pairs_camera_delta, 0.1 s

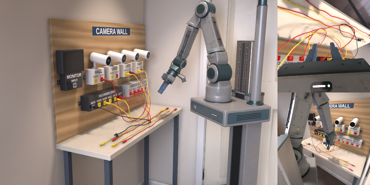R 140 -6 1896, -55 83 3, 13 12 -98, 36. Base. Camera 542, 0 -98 -19

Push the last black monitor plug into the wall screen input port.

position x=-24 y=+14 z=-50 rotation rx=+0.0 ry=-8.7 rz=-2.2 | base forward=+0 left=+0 turn_left=+0.0
